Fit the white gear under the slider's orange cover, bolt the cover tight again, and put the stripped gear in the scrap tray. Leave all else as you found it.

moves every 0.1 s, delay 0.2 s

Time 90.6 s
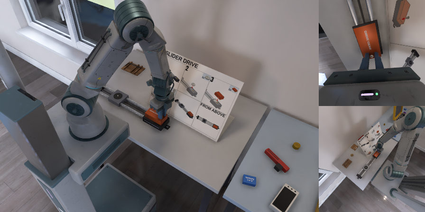C546 R503726446500600500562500579016e482589414

R500500500501460500500
R500500500501484500500
R500500500500497500500
R500500500500502500500
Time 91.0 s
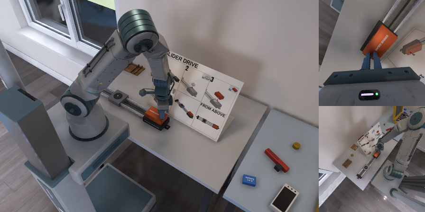C546 R503726446500600500489500599009e485592405

R500500500500521500500
R500500500500544500500e496495514
R500500500500557501500
R500500500500560501500
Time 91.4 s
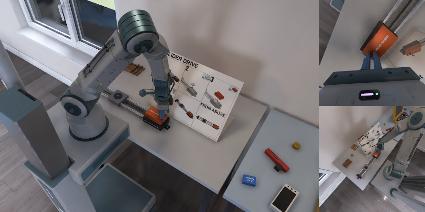C546 R503726446500600500490500600009e484591406

R500500500499560500500
R500500500499560500500
R500500500500560500500
R500500500500560500500
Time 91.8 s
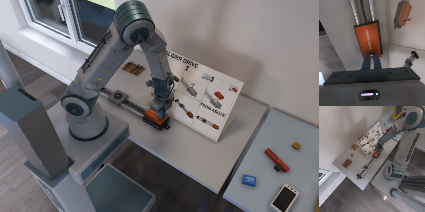C546 R503726446500600500575500566009e481588415

R500500500500560500500
R500500500500560500500
R500500500500560501500
R500500500500560501500
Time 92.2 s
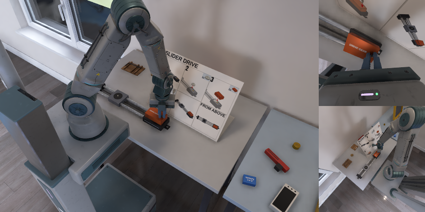C546 R503726446500600500599500483009e478586423

R500500500500560500500
R501500500499560500500
R501500500499560500500
R501500499500560500500
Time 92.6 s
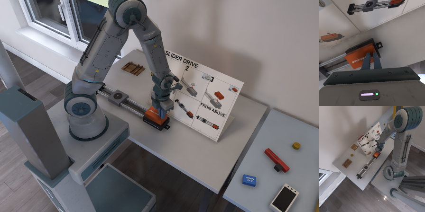C546 R503726446500600500548500412009e475585431

R501500499500560499500
R501500499500560499500
R501500499500560500500
R501500499500560500500e495501514
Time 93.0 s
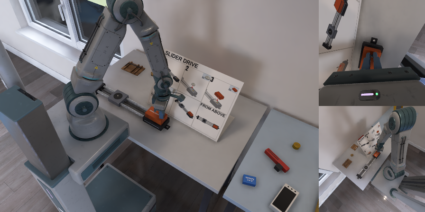C546 R503726446500600500461500408009e473585438

R501500499499559500500
R501500499499559500500
R501500499499560499500
R501500499500560499500
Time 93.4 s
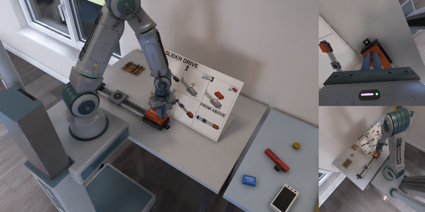C546 R503726446499600500404500473009e470586444

R501500499500560499500
R501500499499558500500
R501499499499540500500e494503513
hold
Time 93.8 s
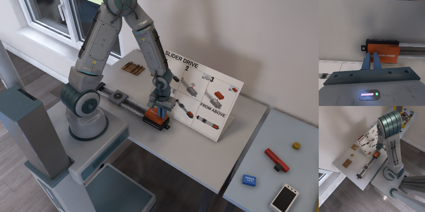C546 R503726446500600501413500549009e467588453

R501499499500503499500
hold
hold
R501499499500499500510
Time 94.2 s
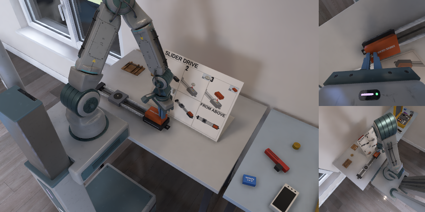C546 R503726446500600500444500583009e465589456

R501499499500499500507
R500500499500497500500
R499501500500479500500
R499500500500456500500
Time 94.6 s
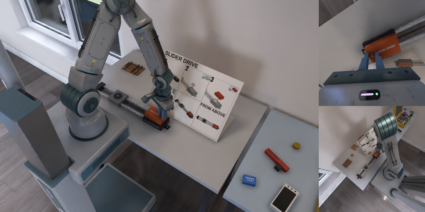C546 R503726446500600500445500584016e465588456

R499500500500442500500
R500500500500439500500
R500500500500440500500
R500500500500440500500
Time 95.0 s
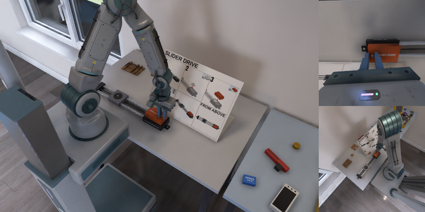C546 R503726446500600500410500543016e467587451

R499500500500440500500
R500500500500440500500
R500500500500440501500
R500500500500440500500
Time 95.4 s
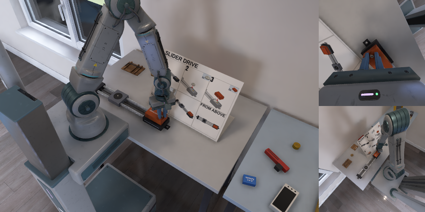C546 R503726446500600500410501456016e470586443

R500500500500440500500
R500499500500440500500
R500499500500440500500
R500500500500440500500
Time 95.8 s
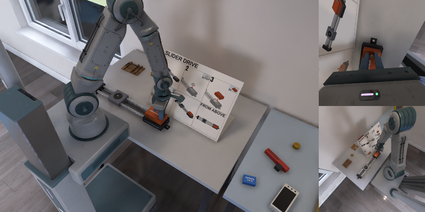C546 R503726446500600500479500402016e473585436

R500500500500440500500
R500500500500441500500
R500500500500441500500
R500500500500440500500e508503480
